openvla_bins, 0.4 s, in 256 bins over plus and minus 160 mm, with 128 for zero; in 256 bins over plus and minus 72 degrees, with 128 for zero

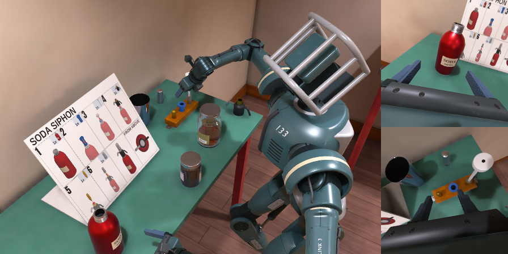R -30 -154 1552, -41 38 83, 70 -46 55, 61. L -153 358 1052, -86 -5 51, 43 -61 67, 110. Base. Camera 1914, 0 -75 -66

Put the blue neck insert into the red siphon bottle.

127 144 172 128 139 134 141 96 129 164 132 127 140 255 128 128 128
